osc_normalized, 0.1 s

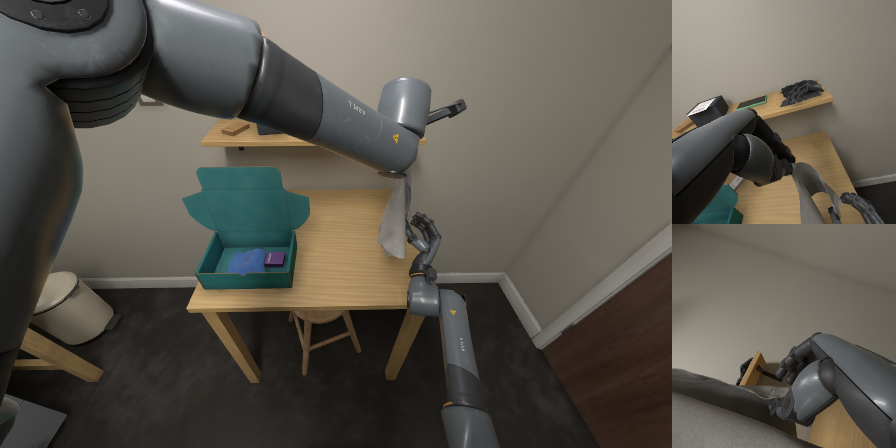R 677 -220 973, 80 47 38, 50 -86 0, 29, tips 17 23 124, 25 68 125, 6 69 124, -14 67 121. L 668 -145 1168, 22 -30 -93, -95 -26 -14, 0, tips 14 -43 123, 24 -50 125, 6 -49 126, -13 -47 121. Base. Head 0 42. Camera 134 0 1450, 74 0 -67, 0 -100 0

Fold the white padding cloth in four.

[-0.001, 0.004, 0.001, 0.000, 0.000, 0.000, 0.58, 0.000, 0.006, -0.001, -0.003, -0.008, -0.001, 0.000, -0.007, -0.001, 0.000, 0.000, 0.000, 0.000, 0.000, 0.000, 0.000, 0.000, 0.000, 1.00, 0.000, 0.000, 0.000, 0.000, 0.000, 0.000, 0.000, 0.000, 0.000, 0.000, 0.000, 0.000, 0.000, 0.000, 0.000, 0.000, 0.000]
